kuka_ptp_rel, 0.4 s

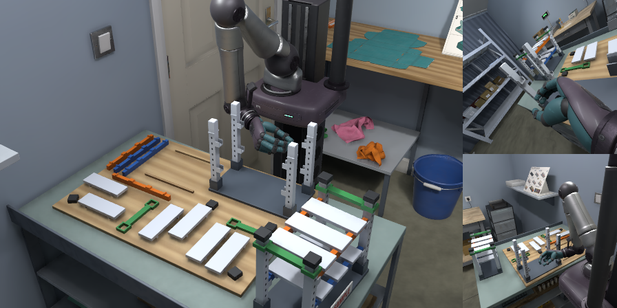R joints 7 48 -10 143 98 87 -108, 299 166 141, -27 93 -27, 96 28 -1, 17, tips 16 33 124, 23 65 125, 6 64 125, -10 40 65, -21 39 59. Torso joints 733. Base. Camera 1461 785 969, -68 -49 -55, -57 82 -2

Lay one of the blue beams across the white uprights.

PTP_REL {A1 4.83, A2 -5.10, A3 -12.32, A4 -5.62, A5 -26.07, A6 2.86, A7 -3.84}
GRIP(18.0)
SET_thumb({thumb_x -0.1, thumb_y -3.0, thumb_z 1.3})
SET_index({index_x 0.0, index_y 0.7, index_z 0.5})
SET_middle({middle_x 0.0, middle_y -0.5, middle_z 1.0})
SET_ring({ring_x -0.1, ring_y 0.0, ring_z 1.1})
